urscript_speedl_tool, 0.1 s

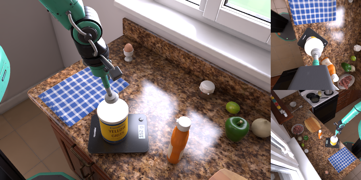R -62 552 467, 15 99 8, 73 -16 67, 40. Camera 769, 2 74 67, 100 -2 0

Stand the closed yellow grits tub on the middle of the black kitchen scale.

speedl(in_tool([0.003, -0.002, -0.058, 0.00, 0.00, 0.00]), a=5)
rq_move(0)
